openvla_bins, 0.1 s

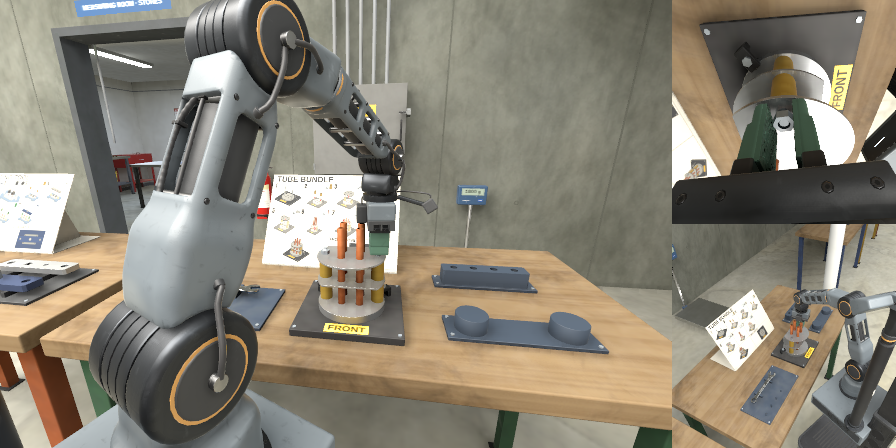R 91 49 652, 1 96 28, -5 28 -96, 18. Base. Camera 392, -1 -96 -28

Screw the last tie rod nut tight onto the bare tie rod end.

128 128 128 129 168 140 0 128 128 128
